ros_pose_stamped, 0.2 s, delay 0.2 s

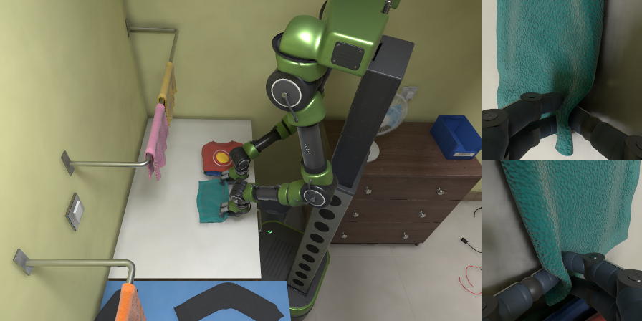R 373 50 809, 57 7 -82, 74 40 55, 1, tips 0 -10 143, 12 8 145, -12 8 145. L 286 208 808, 57 7 -82, -73 -40 -55, 0, tips 0 10 143, 12 -6 145, -12 -6 145. Base. Camera -116 949 2075, 28 -62 -73, -88 -46 5
right_pose: {position: {x: 0.3729, y: 0.0503, z: 0.8093}, orientation: {x: 0.513, y: 0.804, z: 0.193, w: 0.230}}
right_gripper: {position: 0.0011}
right_thumb: {thumb_x: 0.0000, thumb_y: -0.0103, thumb_z: 0.1430}
right_index: {index_x: 0.0115, index_y: 0.0078, index_z: 0.1453}
right_middle: {middle_x: -0.0115, middle_y: 0.0079, middle_z: 0.1449}
left_pose: {position: {x: 0.2860, y: 0.2083, z: 0.8080}, orientation: {x: -0.805, y: 0.511, z: -0.231, w: 0.193}}
left_gripper: {position: 0.0000}
left_thumb: {thumb_x: 0.0000, thumb_y: 0.0097, thumb_z: 0.1427}
left_index: {index_x: 0.0115, index_y: -0.0063, index_z: 0.1449}
left_middle: {middle_x: -0.0115, middle_y: -0.0064, middle_z: 0.1450}
base: {forward: 0.0000, left: 0.0000, turn_left: 0.000}

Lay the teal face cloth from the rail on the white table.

right_pose: {position: {x: 0.3720, y: 0.0495, z: 0.8073}, orientation: {x: 0.512, y: 0.805, z: 0.189, w: 0.232}}
right_gripper: {position: 0.0000}
right_thumb: {thumb_x: 0.0000, thumb_y: 0.0069, thumb_z: 0.1339}
right_index: {index_x: 0.0115, index_y: -0.0064, index_z: 0.1387}
right_middle: {middle_x: -0.0115, middle_y: -0.0061, middle_z: 0.1385}
left_pose: {position: {x: 0.2853, y: 0.2081, z: 0.8066}, orientation: {x: -0.806, y: 0.512, z: -0.229, w: 0.192}}
left_thumb: {thumb_x: 0.0000, thumb_y: -0.0068, thumb_z: 0.1341}
left_index: {index_x: 0.0115, index_y: 0.0085, index_z: 0.1377}
left_middle: {middle_x: -0.0115, middle_y: 0.0071, middle_z: 0.1384}
base: {forward: 0.0001, left: 0.0000, turn_left: 0.000}
